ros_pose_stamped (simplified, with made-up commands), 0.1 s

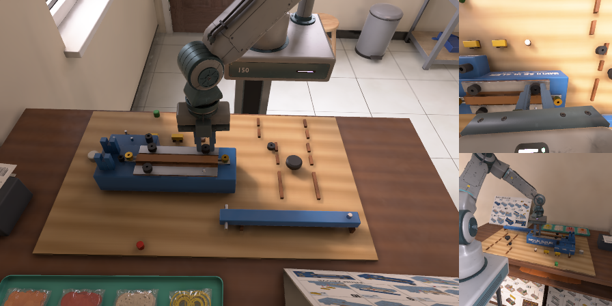R 508 -170 97, 0 0 -100, -5 100 0, 20. Base. Camera 978 -125 646, -63 2 -77, 0 100 3
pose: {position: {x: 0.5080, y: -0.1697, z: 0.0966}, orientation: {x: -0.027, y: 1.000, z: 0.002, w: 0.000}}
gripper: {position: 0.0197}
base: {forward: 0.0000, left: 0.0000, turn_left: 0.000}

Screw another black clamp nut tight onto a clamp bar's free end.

pose: {position: {x: 0.5082, y: -0.1695, z: 0.0966}, orientation: {x: 0.203, y: 0.979, z: 0.000, w: 0.001}}
gripper: {position: 0.0107}
